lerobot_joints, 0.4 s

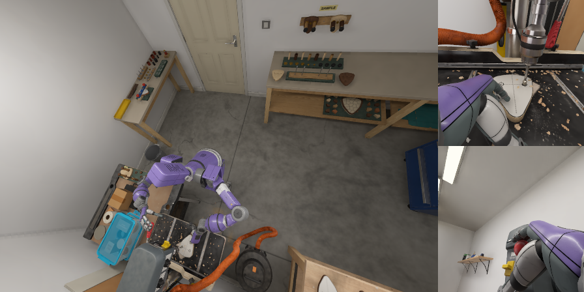R joints 87 51 -29 124 104 -21 17, 434 -37 551, 12 96 -24, 43 17 89, 96, tips 15 -12 123, 21 106 124, 4 106 125, -13 108 121. L joints 140 62 -119 127 55 -41 107, 507 118 224, 7 -58 -81, -98 -19 5, 56, tips 15 2 124, 15 -95 125, 6 -43 74, -10 -40 66. Torso joints 419. Base. Camera 180 548 1553, -30 -31 -90, -30 93 -21
{"right_j1.pos": 87.0, "right_j2.pos": 51.4, "right_j3.pos": -28.6, "right_j4.pos": 124.1, "right_j5.pos": 104.1, "right_j6.pos": -20.7, "right_j7.pos": 16.8, "right_grip.pos": 100, "right_thumb_x.pos": 14.8, "right_thumb_y.pos": -12.5, "right_thumb_z.pos": 122.9, "right_index_x.pos": 21.0, "right_index_y.pos": 105.9, "right_index_z.pos": 123.8, "right_middle_x.pos": 4.1, "right_middle_y.pos": 106.2, "right_middle_z.pos": 125.1, "right_ring_x.pos": -13.4, "right_ring_y.pos": 107.9, "right_ring_z.pos": 121.4, "left_j1.pos": 139.7, "left_j2.pos": 62.1, "left_j3.pos": -119.2, "left_j4.pos": 126.6, "left_j5.pos": 54.9, "left_j6.pos": -40.5, "left_j7.pos": 106.8, "left_grip.pos": 59, "left_thumb_x.pos": 15.2, "left_thumb_y.pos": 1.9, "left_thumb_z.pos": 124.4, "left_index_x.pos": 15.0, "left_index_y.pos": -95.3, "left_index_z.pos": 125.5, "left_middle_x.pos": 6.2, "left_middle_y.pos": -43.3, "left_middle_z.pos": 74.4, "left_ring_x.pos": -9.8, "left_ring_y.pos": -39.8, "left_ring_z.pos": 66.3, "t1.pos": 418.6, "forward.pos": 0.0, "left.pos": 0.0, "turn_left.pos": 0.0}

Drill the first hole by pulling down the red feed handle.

{"right_j1.pos": 105.5, "right_j2.pos": 52.0, "right_j3.pos": -37.8, "right_j4.pos": 117.7, "right_j5.pos": 89.3, "right_j6.pos": -24.4, "right_j7.pos": 52.8, "right_grip.pos": 100, "right_thumb_x.pos": 14.9, "right_thumb_y.pos": -12.7, "right_thumb_z.pos": 122.5, "right_index_x.pos": 21.0, "right_index_y.pos": 105.9, "right_index_z.pos": 123.8, "right_middle_x.pos": 4.1, "right_middle_y.pos": 106.4, "right_middle_z.pos": 125.1, "right_ring_x.pos": -13.1, "right_ring_y.pos": 105.0, "right_ring_z.pos": 122.3, "left_j1.pos": 139.5, "left_j2.pos": 61.8, "left_j3.pos": -119.4, "left_j4.pos": 126.2, "left_j5.pos": 55.5, "left_j6.pos": -40.3, "left_j7.pos": 106.5, "left_grip.pos": 58, "left_thumb_x.pos": 15.4, "left_thumb_y.pos": 2.5, "left_thumb_z.pos": 124.4, "left_index_x.pos": 14.1, "left_index_y.pos": -93.9, "left_index_z.pos": 125.7, "left_middle_x.pos": 6.2, "left_middle_y.pos": -43.3, "left_middle_z.pos": 74.5, "left_ring_x.pos": -9.8, "left_ring_y.pos": -40.5, "left_ring_z.pos": 66.0, "t1.pos": 419.1, "forward.pos": -0.1, "left.pos": 0.0, "turn_left.pos": 0.0}
